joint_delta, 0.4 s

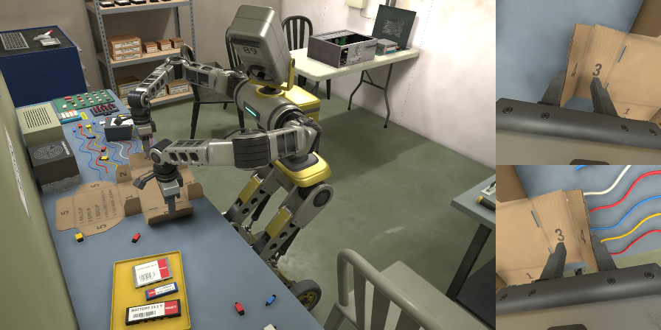R joints 99 58 -102 106 -83 81 -129, 431 -249 67, 1 9 -100, -7 -99 -9, 41. L joints 111 29 -118 97 -70 67 -124, 454 107 67, 0 -9 -100, -5 -99 9, 41. Torso joints 271. Base. Camera 654 999 815, -39 -73 -56, -89 46 1

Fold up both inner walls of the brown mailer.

R506434495500514479558498 L486435523473511492538498 T499 B500500500
